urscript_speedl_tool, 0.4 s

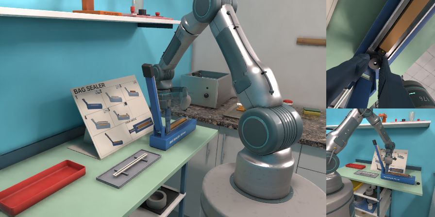R 31 433 1095, 10 99 -12, 97 -12 -20, 24. Base. Camera 514, 1 30 96, 100 -4 0

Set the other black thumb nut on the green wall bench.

speedl(in_tool([0.000, 0.002, -0.006, 0.00, 0.01, -0.02]), a=5)
rq_move(202)
set_base([0.000, 0.000, 0.000])
